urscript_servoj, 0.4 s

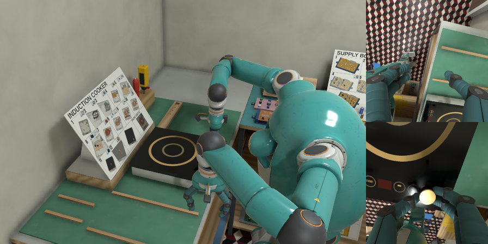R joints 72 67 -56 138 -92 94 -5, 313 -181 94, 0 0 -100, 0 -100 0, 20, tips 0 -19 144, 12 19 145, -12 16 145. L joints 83 93 -53 129 -71 92 53, 341 283 201, 0 -3 -100, 99 -10 0, 70, tips 0 44 146, 12 -43 147, -12 -43 147. Torso joints 470. Base. Camera 366 1004 976, 5 -83 -55, -100 -7 1
servoj([1.2635, 1.1705, -0.9693, 2.4015, -1.6134, 1.6446, -0.0885]) # right
rq_move(215) # right
set_thumb([0.000, -0.019, 0.144]) # right
set_index([0.012, 0.019, 0.145]) # right
set_middle([-0.012, 0.016, 0.145]) # right
servoj([1.4464, 1.6159, -0.9306, 2.2536, -1.2450, 1.5996, 0.9244]) # left
rq_move(113) # left
set_thumb([0.000, 0.044, 0.146]) # left
set_index([0.012, -0.043, 0.147]) # left
set_middle([-0.012, -0.043, 0.147]) # left
set_torso([0.470])
set_base([0.000, 0.000, 0.0000])

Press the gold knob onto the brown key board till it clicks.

servoj([1.2784, 1.1722, -0.9577, 2.4008, -1.5895, 1.6547, -0.0850]) # right
rq_move(245) # right
set_thumb([0.000, 0.011, 0.128]) # right
set_index([0.012, -0.005, 0.135]) # right
set_middle([-0.012, -0.007, 0.135]) # right
servoj([1.4455, 1.6152, -0.9314, 2.2533, -1.2457, 1.5992, 0.9242]) # left
set_thumb([0.000, 0.045, 0.146]) # left
set_index([0.012, -0.043, 0.146]) # left
set_middle([-0.012, -0.042, 0.146]) # left
